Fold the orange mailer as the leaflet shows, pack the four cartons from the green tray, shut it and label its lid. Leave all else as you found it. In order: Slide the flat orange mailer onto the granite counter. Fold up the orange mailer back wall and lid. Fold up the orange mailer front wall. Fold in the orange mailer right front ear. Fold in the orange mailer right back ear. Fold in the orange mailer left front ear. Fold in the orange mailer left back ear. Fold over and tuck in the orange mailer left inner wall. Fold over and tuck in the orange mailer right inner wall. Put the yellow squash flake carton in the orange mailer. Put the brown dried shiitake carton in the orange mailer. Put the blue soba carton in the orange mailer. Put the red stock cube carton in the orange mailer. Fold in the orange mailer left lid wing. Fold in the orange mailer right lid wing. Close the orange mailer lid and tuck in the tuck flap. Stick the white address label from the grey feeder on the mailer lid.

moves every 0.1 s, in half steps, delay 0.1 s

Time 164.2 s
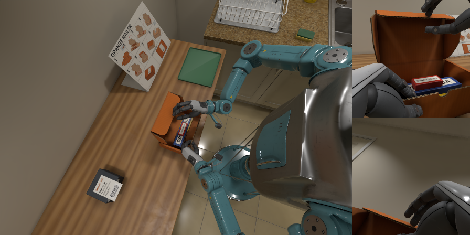C568 R488666319409531473465407513028t515525625i521570625m504565625e577653387 L504703296512571570594515468000t516457623i521445625m505446624e546674186

R521458518482492472500t500500499i500501500m500504501e523460543
R529460530476488460500t500496500i500504500m500506500e536442555
R536464536471486451500t500499500i500499500m500502500e546430560
R531468540464488445500t500494500i500505500m500506500e547420556
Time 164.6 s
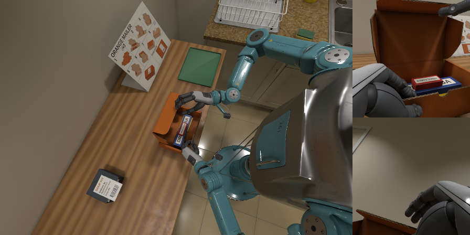C568 R494658323419545463445419522035t515522624i521573626m504572625e581645395 L504703296512571570594515468000t516457623i521445625m505446624e546674186

R519476544461492441500t500489500i500510500m500510500
R502484548458500440500t500485500i500515500m500515500
R483494550456508439500t500485500i500515500m500515500
R471500552453514436500e496428508 Lm500514492
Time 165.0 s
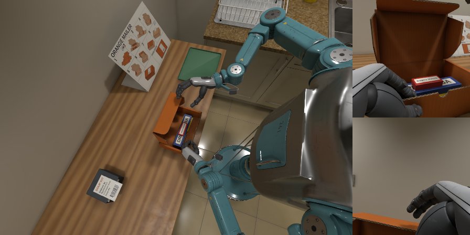C568 R497654332443561445418457538061t515509625i521585626m504585625e590629405 L504703296512571570594515468000t516457623i521445625m505446624e546674186

R464506555452518434500e485424501
R464506550456518439500t500498500e479422494
R469506544460516446500 Lm498513493
R471504544464514449500
